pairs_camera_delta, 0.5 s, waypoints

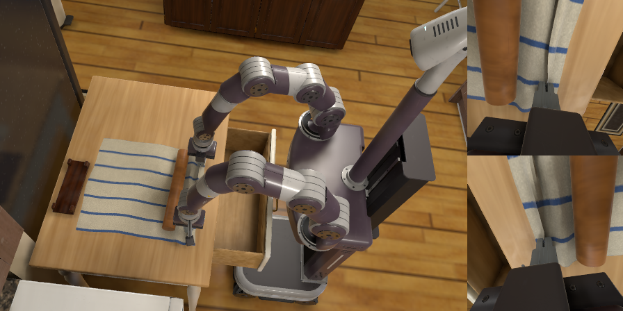R -119 23 1522, -11 50 86, -99 -16 -3, 2. L -150 243 1393, -11 49 87, 99 15 4, 2. Base. Camera 2235, 10 -49 -86

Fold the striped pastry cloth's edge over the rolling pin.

R: position x=-24 y=-27 z=-39 rotation rx=+0.2 ry=+0.0 rz=+0.0 grip=-1 | L: position x=-22 y=-27 z=-39 rotation rx=+0.0 ry=-0.1 rz=+0.1 grip=+2 | base forward=+0 left=+0 turn_left=+0.0
